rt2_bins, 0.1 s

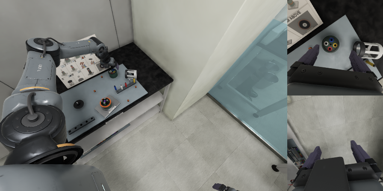R 455 -300 837, 0 0 -100, 0 -100 0, 94. L 386 772 913, 23 24 -94, 72 -69 0, 94. Base. Head 55 59. Camera 199 55 1624, 29 42 -86, 82 -58 0

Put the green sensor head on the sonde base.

0 128 128 128 128 128 128 0 128 134 120 128 128 127 0 128 128 128 128 128
